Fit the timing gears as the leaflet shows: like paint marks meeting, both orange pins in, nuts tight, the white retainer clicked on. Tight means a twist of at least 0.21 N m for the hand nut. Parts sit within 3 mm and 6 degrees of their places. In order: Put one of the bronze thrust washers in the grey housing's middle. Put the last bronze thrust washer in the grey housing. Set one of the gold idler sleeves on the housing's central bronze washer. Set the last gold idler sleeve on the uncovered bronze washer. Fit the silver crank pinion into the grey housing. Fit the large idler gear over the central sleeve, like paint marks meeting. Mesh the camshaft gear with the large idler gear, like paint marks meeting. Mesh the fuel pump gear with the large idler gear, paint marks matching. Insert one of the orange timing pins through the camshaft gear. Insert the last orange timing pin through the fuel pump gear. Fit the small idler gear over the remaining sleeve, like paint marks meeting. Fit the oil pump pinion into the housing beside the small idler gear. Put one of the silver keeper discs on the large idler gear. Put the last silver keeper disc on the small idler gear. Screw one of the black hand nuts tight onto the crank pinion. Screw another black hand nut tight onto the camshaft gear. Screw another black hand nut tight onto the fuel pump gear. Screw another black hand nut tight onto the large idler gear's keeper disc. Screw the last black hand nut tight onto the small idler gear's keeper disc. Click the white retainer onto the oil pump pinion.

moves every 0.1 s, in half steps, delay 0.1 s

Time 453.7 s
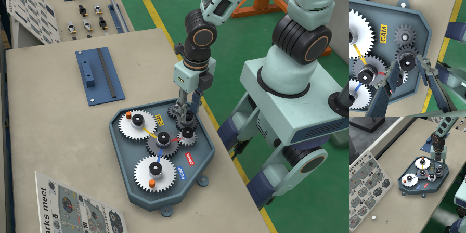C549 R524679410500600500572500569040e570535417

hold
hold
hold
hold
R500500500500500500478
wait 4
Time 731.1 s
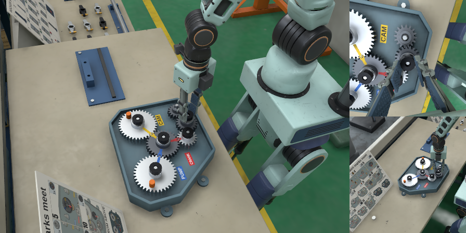C549 R524679410500600500572500570031e570535417

R500500500500500500509
hold
hold
hold
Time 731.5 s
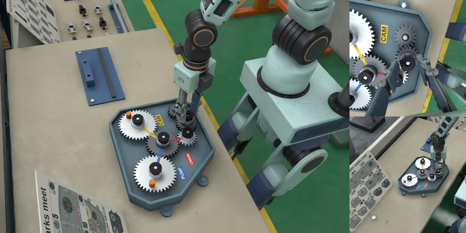C549 R524679410500600500572500570040e570535417

hold
hold
hold
R500500500500500500478
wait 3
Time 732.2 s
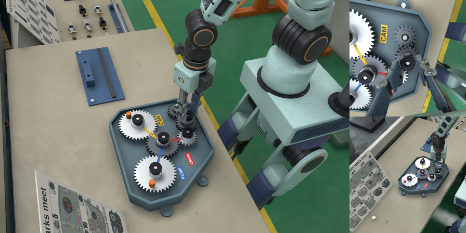C549 R524679410500600500572500570032e570535417

hold
hold
hold
hold
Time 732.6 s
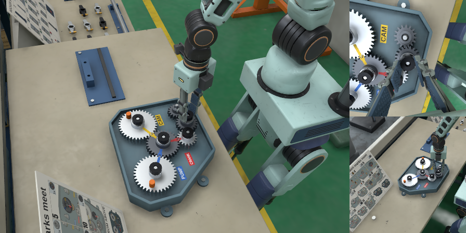C549 R524679410500600500572500570031e570535417

hold
hold
hold
R499500498500500500514
R499500498500500500509
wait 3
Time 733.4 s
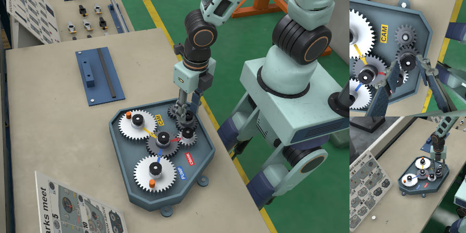C549 R523679410500600500572500570040e569535417

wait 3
R501500502500500500478
hold
R500498500
hold
hold
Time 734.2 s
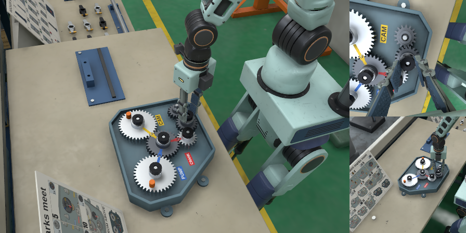C549 R524679410500600500572500570032e570535417

hold
hold
hold
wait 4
R500500500500500500514
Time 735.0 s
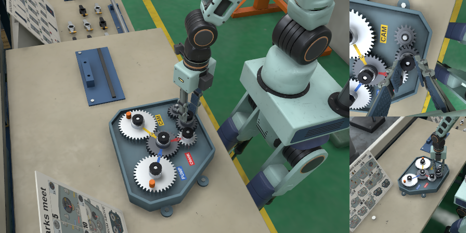C549 R524679410500600500572500570031e570535417

R500500500500500500509
hold
R500500500
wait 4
R500500500500500500478
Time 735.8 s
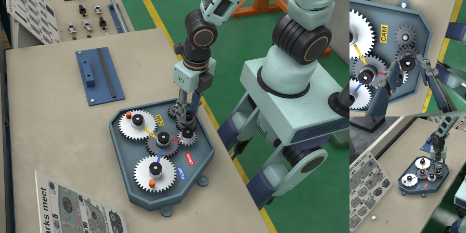C549 R524679410500600500572500570040e570535417

hold
hold
hold
hold
